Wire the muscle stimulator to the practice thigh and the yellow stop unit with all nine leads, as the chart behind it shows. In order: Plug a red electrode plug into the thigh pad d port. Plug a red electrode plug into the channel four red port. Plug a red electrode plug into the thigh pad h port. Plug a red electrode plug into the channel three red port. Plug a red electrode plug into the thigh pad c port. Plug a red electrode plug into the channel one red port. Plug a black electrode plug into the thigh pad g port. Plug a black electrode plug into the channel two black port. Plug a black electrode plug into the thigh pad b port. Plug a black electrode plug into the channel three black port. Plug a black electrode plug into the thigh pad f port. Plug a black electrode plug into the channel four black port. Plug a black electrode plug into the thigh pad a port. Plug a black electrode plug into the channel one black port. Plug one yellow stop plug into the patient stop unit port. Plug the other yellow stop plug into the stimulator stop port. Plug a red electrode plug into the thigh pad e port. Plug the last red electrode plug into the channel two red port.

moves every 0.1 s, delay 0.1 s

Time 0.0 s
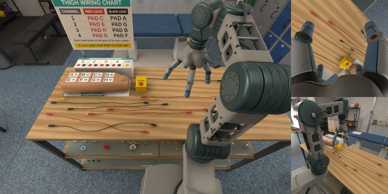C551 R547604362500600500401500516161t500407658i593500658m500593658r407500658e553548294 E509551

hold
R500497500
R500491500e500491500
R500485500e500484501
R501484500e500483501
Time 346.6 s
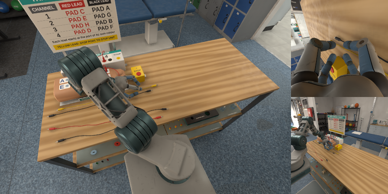C556 R488663376576560524438557554035t500473658i527500658m500527658r473500658e453572325 E482556

R535503508
R532504506
R525507505
R518509504
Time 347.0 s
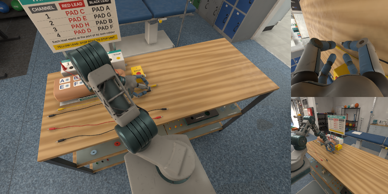C556 R502665379576561524438556555035t500473658i527500658m500527658r473500658e460570329 E482556

R509509502
R503509501
R500507500
R500506500
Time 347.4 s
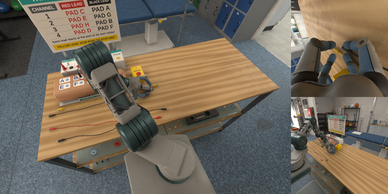C556 R506669380576560524438556555035t500473658i527500658m500527658r473500658e461572333 E482556

R500506500
R500507500t500506499i496500500m500496500r505500499
R500509500i497500501m500497501r505500500
R500509500t500506500i498500502m500498502r505500500
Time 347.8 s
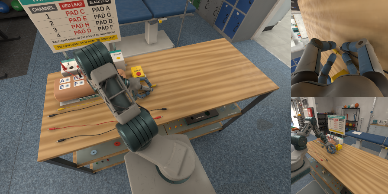C556 R506670380576560524438556555026t500476657i521500656m500521656r475500657e461573334 E482556

R500508500t500504500i500500502m500505502r504500500
Rt500499500i504500502m500503502r501500500
Rt500503498i498500499m500497499r506500497
Rt500504498i497500499r506500497
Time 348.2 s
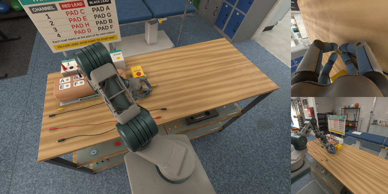C556 R505671380576560524438556555019t500480657i517500656m500518655r479500657e460574334 E482556

hold
Rm500497500
hold
Rr501500500
hold
R501504500t500499501i498500500r500500501
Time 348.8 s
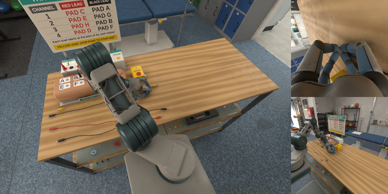C556 R505671380576560524438556555014t500484655i517500655m500517656r485500655e460574334 E482556

R501500500i499500500m500499500r499500501
R501496500
R501491500i498500499m500497499
R501486500t500501500i497500499
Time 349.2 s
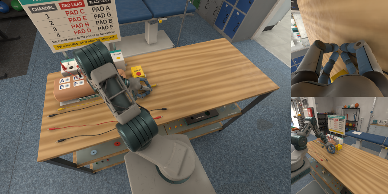C556 R506670379576561524438556554016t500483656i518500656m500518657r484500655e461572333 E482556

R500482500
R500486500r501500500
Ri496500499
hold
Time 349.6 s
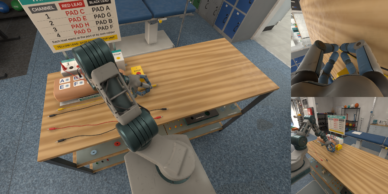C556 R506664380576561524438556554015t500484656i519500657m500518657r484500655e463568331 E482556

hold
Rm500496499
R500501500
R500506500t500498500i499500499m500499499r497500501
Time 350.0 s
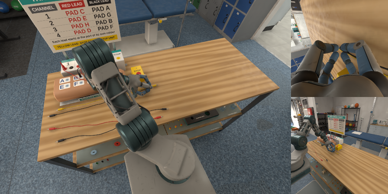C556 R506664380576561524438556555015t500484656i518500657m500518657r485500655e463568331 E482556

R500510500t500493501i505500500m500505500r492500502
R500509501t500489501i508500500m500509500r489500502
R498504500i508500501m500509501r490500502
R488494498m500506501r494500501
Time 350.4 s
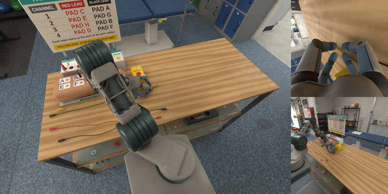C556 R506667380576560524438557555029t500476657i524500657m500524657r477500657e462570332 E482556

R478487495m500502500
R472490494i501500500r499500500
R472496495500501500500
R472499496
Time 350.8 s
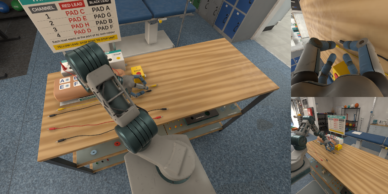C556 R496663378576561524438556555035t500473657i527500658m500527657r473500658e459570328 E482556

R474499495
R484499496
R495500499
hold
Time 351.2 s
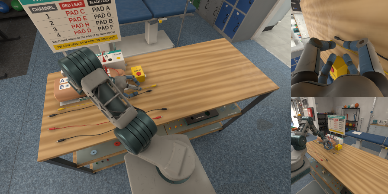C556 R487663376576560523439556555035t500473657i527500658m500527657r473500658e454572325 E482556

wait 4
R501500500
hold
hold
hold
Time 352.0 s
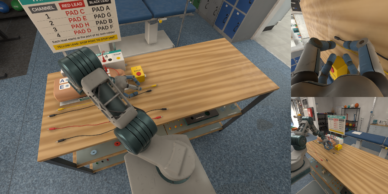C556 R488663376576561523438556555035t500473657i527500658m500527657r473500658e453572325 E482556

R515501503500499500500
R530502506500498500500
R538503507500498500500
R535505506501498500500
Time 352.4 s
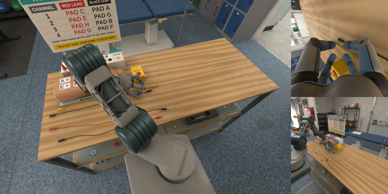C556 R496664378576560525437556554035t500473657i527500658m500527657r473500658e456571327 E482556

R527507504
R518508503500499500500
R510509501
R504509500
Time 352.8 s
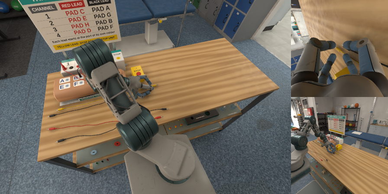C556 R506667380575560526437556553035t500473657i527500658m500527657r473500658e462569332 E482556

R500507500
R500506500
R500506500
R500507500t500505500i496500500m500496500r506500499
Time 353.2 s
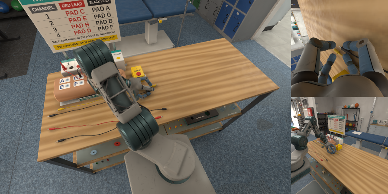C556 R507670380576560526437556553034t500473657i525500657m500526657r473500658e461571333 E482556

R500509501m500498501r506500500
R500509501t500505500i499500502m500499502
R501507500t500505500i500500502m500505502r505500500
R501507500t500502500i503500502m500505502r501500499
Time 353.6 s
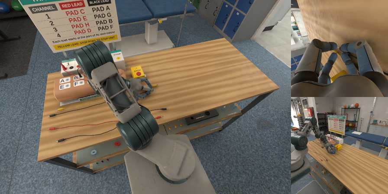C556 R507671380575560527437556554021t500478657i518500655m500518655r478500658e461573334 E482556

Rt500502498i501500500m500501500r505500497
Rt500501498i500500499m500499500r505500497
Rt500501499
hold
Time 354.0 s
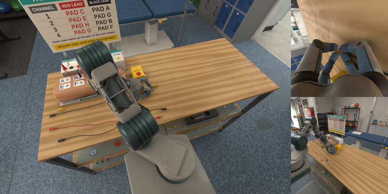C556 R507671380575560527437556554018t500481656i517500654m500518654r483500655e461573334 E482556

Ri500500501m500500501r501500500
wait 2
R501503500
R501500500i501500501m500501501r499500500
R501495500
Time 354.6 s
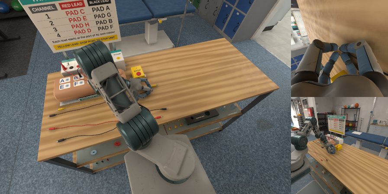C556 R507671380575560527436556553018t500481656i517500655m500518654r485500655e461572334 E482556

R501491500
R500486500
R500482500
R500486500
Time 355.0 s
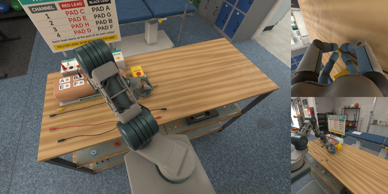C556 R507666380575560526436556553019t500481656i519500656m500519656r484500655e463568331 E482556

hold
hold
hold
R501482499502501501500
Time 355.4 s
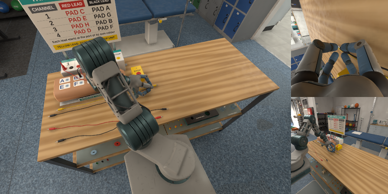C556 R507664380575560526436556553019t500481656i519500656m500519656r484500655e464567331 E482556

R501463499505501502500e513478476
R504452498507502505500e521471467
R508450496507503507500
R519452491506505510500
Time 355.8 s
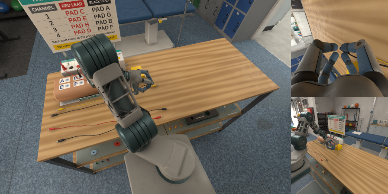C556 R507651380573562529435550557019t500481656i519500656m500519656r484500655e469559322 E482556

R527458489505506512500
R529467497503507515500
R527475509502507516500
R531482516500508517500
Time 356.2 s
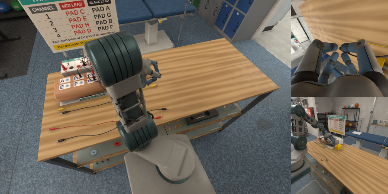C556 R517633377563572528432533566019t500481656i519500656m500519656r484500655e487548306 E482556

R537487517499508517500
R545492515499508516500
R551495511498508515500
R555497504498508515500t500502502i499500502m500499502r500500503
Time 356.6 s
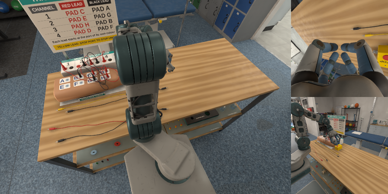C556 R532628383547586521435517574019t500481656i518500656m500519655r484500655e499547305 E482556

R555498498498508515500
R551497492499509515500t500503501i498500502m500499502r501500502
R543497488500510515500t500504500i496500501m500496501r503500501
R528497489501511514500t500502499i499500499m500499499r502500499
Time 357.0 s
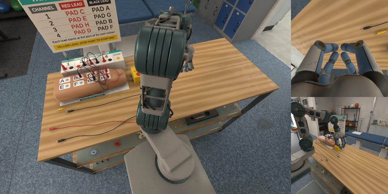C556 R554627382529595514442506581016t500483658i517500658m500518657r484500658e510546309 E482556

R513497492502513513500t500504498i495500497m500495497r506500497
R494498499503514512500t500501500i498500500m500497500r501500500
R478497506504514511500i499500501m500498501
R464497512505514510500
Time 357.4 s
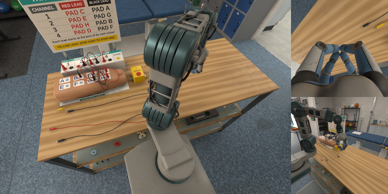C556 R560626379512598513458493591008t500487656i513500656m500514656r488500656e515546311 E482556

R454497516506514508500
R449497517507513507500
R448497516507511506500
R448497514506510506500
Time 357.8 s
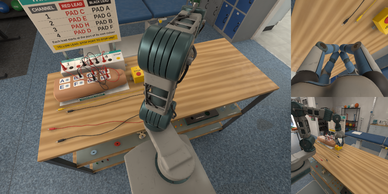C556 R542624385504598519479482596008t500486657i514500658m500514658r486500658e511546308 E482556

R447498512506510505500
R446498510507510504500
R446497507507510504500
R446497504508511505500
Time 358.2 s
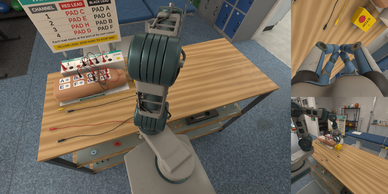C556 R519623391501596528496472596008t500486657i514500658m500514658r486500658e505546303 E482556

R447497504508511505500
R447497507508510505500
R449498513508510505500
R451500520507510505500
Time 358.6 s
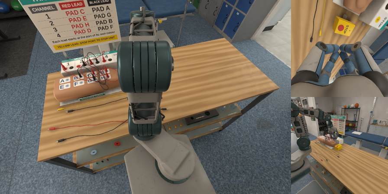C556 R493622395499592540516460591008t500486657i514500658m500514658r486500658e499546299 E482556

R452500525507509505500
R453501527507509505500
R453502526507509506500
R453503526507509507500
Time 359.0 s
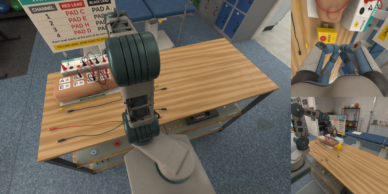C556 R475622404499588548530455584008t500487657i514500658m500514658r486500658e493547305 E482556

R454505527507509507500
R454508527506509508500
R456511526506509509500
R465518521504509509500
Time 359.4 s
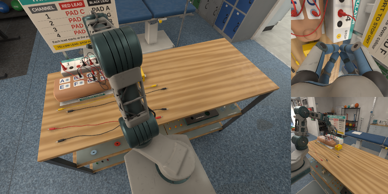C556 R454624415498583555546452574008t500487657i514500658m500514658r486500658e483551316 E482556

R476523515503508509500
R489524508501506508500
R498520503500503506500
R502511501500501504500
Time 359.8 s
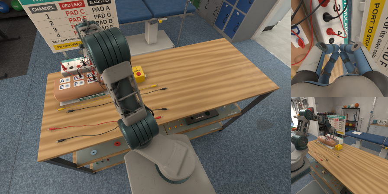C556 R443633422495581559560456566008t500487657i514500658m500514658r486500658e477556323 E482556

hold
R501500500500500500500
hold
hold
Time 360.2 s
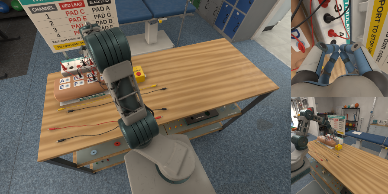C556 R443635422493580559563458565008t500487657i514500658m500514658r486500658e477556324 E482556

R501483496t500494500i506500500m500506500r494500500e501497490
R501465490t500486500i513500500m500513500r487500500
R500454483500497500500
R499454479500494500500
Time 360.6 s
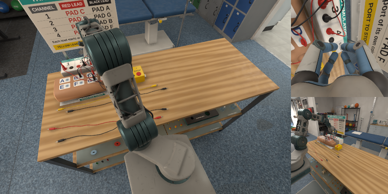C556 R443623418492580559562458566029t500475657i523500658m500523658r477500658e479553318 E482556

R495462474500490501500i504500500m500504500
R491473468500485501500
R489487467501482501500
R488498469501481501500
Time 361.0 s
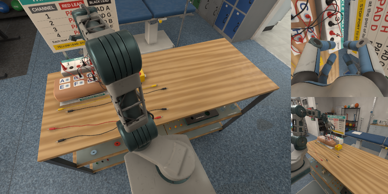C556 R439611406479579557548457577036t500473657i527500658m500527658r473500658e486548305 E482556

R487505471501481502500
R488508471502481502500
R488510470502481502500
R488511470501481502500
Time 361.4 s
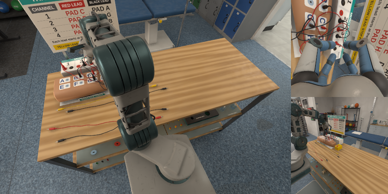C556 R434613394464577552528456585036t500473657i527500658m500527658r473500658e490547299 E482556

R488512470501481502500
R488513470501481502500
R488514469501481502500
R488515469500481502500
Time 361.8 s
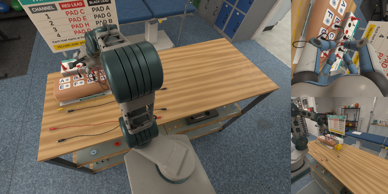C556 R428618381448575542505454589036t500473657i527500658m500527658r473500658e494546295 E482556

R488516470500482503500
R488517470500482503500
R488519469501481504500
R488521470501481504500
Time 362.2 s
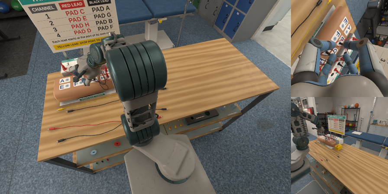C556 R422625367436572527483453586036t500473657i527500658m500527658r473500658e496546296 E482556

R487524472501482505500
R486528474501482506500
R487534475502482506500
R489541477502483506500
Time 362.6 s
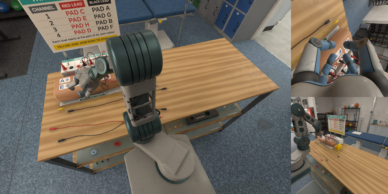C556 R415638353425565507462447576036t500473657i527500658m500527658r473500658e494547310 E482556

R490547482501486505500
R492550489501490504500
R494544496500493503500
R496535499500495502500
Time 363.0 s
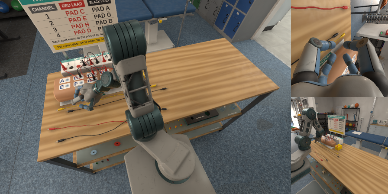C556 R412656347421561497454444569036t500473657i527500658m500527658r473500658e488554329 E482556

R499520500
R500507500
hold
hold
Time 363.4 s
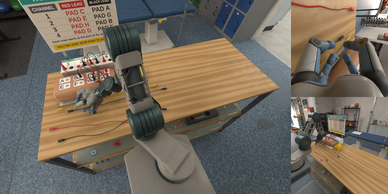C556 R411663347420560494453443567036t500473657i527500658m500527658r473500658e484561340 E482556

R485501497
R470502494500500499500
R463504492
R466505493
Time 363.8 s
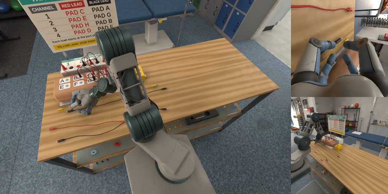C556 R403664346421560494452444567036t500473657i527500658m500527658r473500658e479562338 E482556

R474507495500501500500
R482508497
R491509498500501500500
R498509500
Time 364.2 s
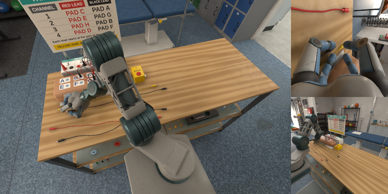C556 R392668344421561494452444568036t500473657i527500658m500527658r473500658e469566335 E482556

R500507500
R501506500
R501506500
R501508500t500504501i494500500m500495500r505500500
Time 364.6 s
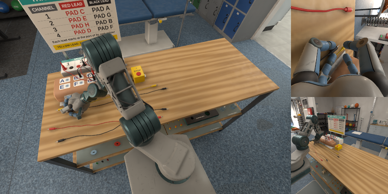C556 R392670344420560495453444568034t500474657i527500658m500527658r475500657e468568336 E482556

R500510501t500503501
R500510500t500502501i494500500m500495500r503500501
R500508500t500497502i495500500m500495500r501500502
R500508500t500498501i497500499m500497499r499500501
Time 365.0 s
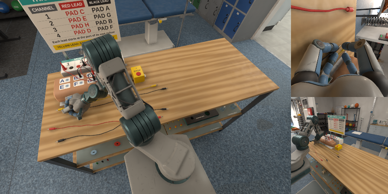C556 R392671344420560495453444568022t500481656i521500658m500522658r482500656e467569337 E482556

Rt500499500i495500497m500495497r502500499
Rt500499500
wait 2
R500503501
R500500500t500500501i499500500m500499500r502500499
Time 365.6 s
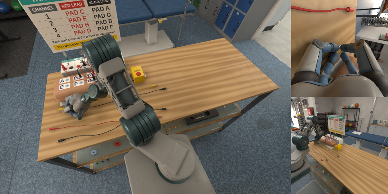C556 R392671344420560495453444568016t500482655i516500655m500517655r483500655e467569338 E482556

R500495500
R500490500
R500484500t500501500i501500501m500501501r501500500
R500483500
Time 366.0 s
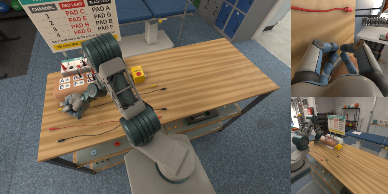C556 R392669344421561495453444568017t500481656i515500655m500516655r482500656e469567335 E482556

R500488500
Rr502500499
Ri499500500
Rm500499500
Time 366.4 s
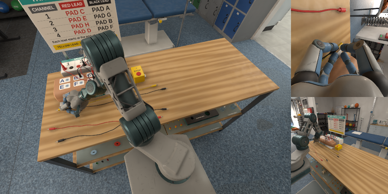C556 R392664344421561495453444568018t500481657i516500656m500517656r481500656e471563332 E482556

R500497500
R500483500503499500500
R500466499505498500500
R500454497507498499500e518473458
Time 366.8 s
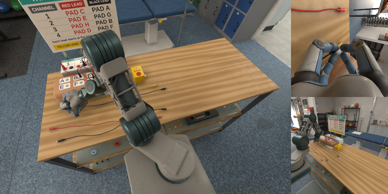C556 R392661344421561495452443567017t500481657i516500656m500517656r482500656e472561330 E482556

R498449495509497498500
R493450488512495497500
R490454482514494495500t500502500r503500500
R487463474514492494500t500502499i499500499m500499499r504500499
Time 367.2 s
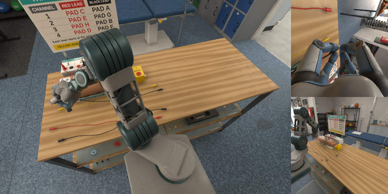C556 R391640341422563500448436556017t500481657i515500656m500516656r482500656e480551311 E482556

R484473469514491493500t500503499i498500499m500498499
R482483467514491492500
R482489465514491491500t500503499r504500498
R483494466514490491500t500503499i498500500m500498500r505500498
